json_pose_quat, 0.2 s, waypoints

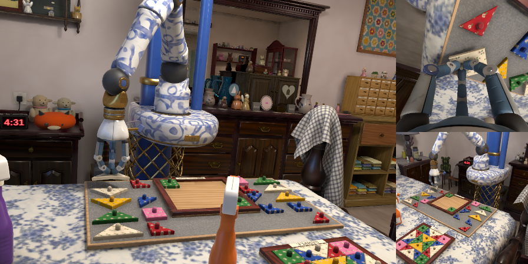R 389 -264 66, 1 0 -100, 99 -14 1, 7, tips 0 -12 146, 10 5 146, -10 6 146. Base. Camera 1343 -388 388, -91 36 -20, 35 93 10
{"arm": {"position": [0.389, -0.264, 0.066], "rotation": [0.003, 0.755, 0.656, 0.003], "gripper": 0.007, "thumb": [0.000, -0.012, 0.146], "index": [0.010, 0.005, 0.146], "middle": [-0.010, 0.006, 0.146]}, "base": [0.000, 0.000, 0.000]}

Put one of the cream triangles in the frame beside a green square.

{"arm": {"position": [0.407, -0.234, 0.081], "rotation": [0.003, 0.831, 0.556, 0.002], "gripper": 0.000, "thumb": [0.000, -0.008, 0.144], "index": [0.003, 0.002, 0.143], "middle": [-0.002, 0.002, 0.142]}}
